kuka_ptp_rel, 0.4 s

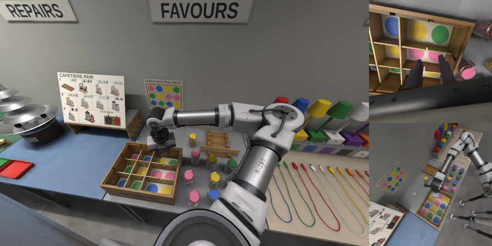R joints 29 105 -90 130 -79 80 68, 534 220 910, 0 0 -100, 53 -85 0, 32. Torso joints 615. Base. Camera 249 26 1413, 70 23 -67, 31 -95 0

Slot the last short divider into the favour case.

PTP_REL {A1 10.11, A2 -2.15, A3 0.50, A4 -1.03, A5 -1.04, A6 1.65, A7 -26.85}
GRIP(35.1)
